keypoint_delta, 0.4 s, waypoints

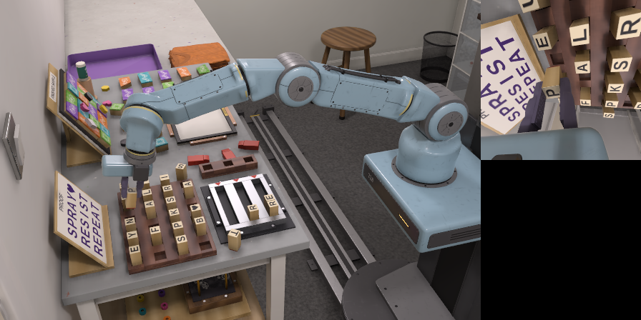R -256 716 889, -22 97 -7, 94 23 26, 20. Base. Camera 794, -2 58 81, 100 3 0

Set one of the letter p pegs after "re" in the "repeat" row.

R642483520544512514509498504 B500500500
